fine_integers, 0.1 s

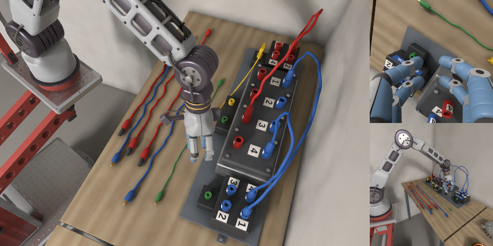R 326 -635 155, -19 -23 -96, 64 71 -29, 24, tips 18 -20 146, 18 20 146, -18 20 146, -18 -20 147. Base. Camera 30 -827 852, 41 34 -85, 64 -77 1
32645,-63504,15502,-10778,-28174,4270,2377,1842,-1978,14648,1842,1999,14614,-1842,2037,14643,-1842,-2035,14689,0,0,0

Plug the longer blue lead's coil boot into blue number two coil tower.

29824,-61782,14655,-8668,-27465,3918,2360,1842,-1974,14652,1842,2032,14624,-1842,2049,14638,-1842,-2002,14645,-11,-5,1
